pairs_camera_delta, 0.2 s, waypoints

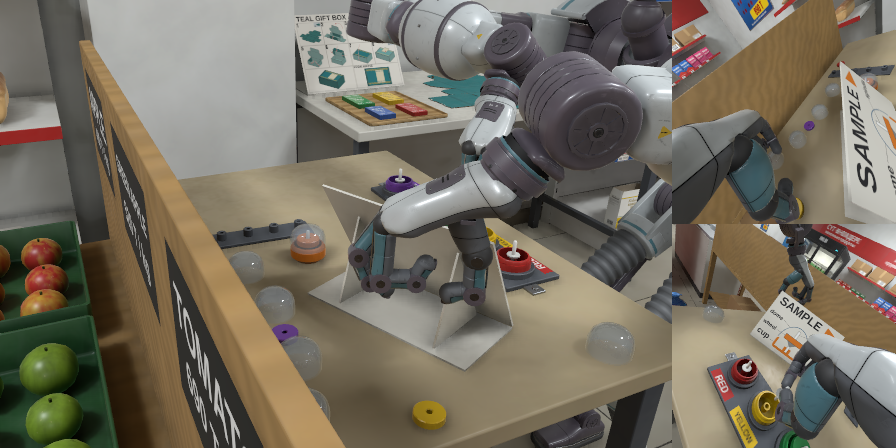R 229 -33 1001, -8 93 35, -57 24 -78, 0, tips 24 46 132, 28 67 135, 9 56 79. L 85 82 665, -5 90 43, 99 9 -8, 27, tips 24 -25 133, 25 -91 135, 9 -54 93. Base. Camera 477, 1 -90 -43

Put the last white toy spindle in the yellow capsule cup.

R: position x=+1 y=+6 z=+3 rotation rx=+0.2 ry=+0.0 rz=-0.2 grip=+1 thumb thumb_x=+1 thumb_y=+4 thumb_z=-2 index index_x=+1 index_y=-5 index_z=-2 middle middle_x=+0 middle_y=+0 middle_z=+0 | L: position x=+8 y=+52 z=-10 rotation rx=-0.4 ry=-0.7 rz=-0.1 grip=+1 thumb thumb_x=+0 thumb_y=+1 thumb_z=+1 index index_x=+0 index_y=+0 index_z=+0 middle middle_x=+0 middle_y=-1 middle_z=-1 | base forward=+0 left=+0 turn_left=+0.0
